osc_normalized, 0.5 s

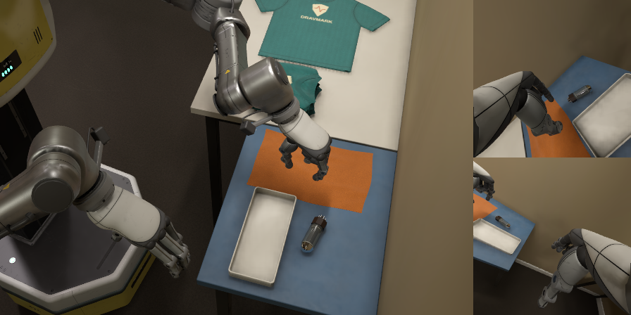R 610 -287 1067, 0 0 -100, 100 0 0, 104, tips 9 -10 133, 25 112 135, 7 113 135, -11 113 131. L 773 53 937, -1 1 -100, -100 5 1, 31, tips 13 -17 134, 17 -81 135, 6 -47 80, -11 -43 71. Camera 914 -611 1876, -24 54 -80, 91 41 0

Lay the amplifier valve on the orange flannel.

[0.001, -0.001, -0.001, 0.000, 0.000, 0.000, -1.00, 0.000, 0.000, 0.000, 0.000, 0.000, 0.000, 0.000, 0.000, 0.000, 0.000, 0.000, 0.000, 0.332, -0.393, -0.375, -0.003, -0.004, -0.024, 0.38, 0.000, 0.044, 0.006, -0.006, -0.066, 0.006, 0.000, 0.000, 0.015, 0.000, 0.000, 0.013]
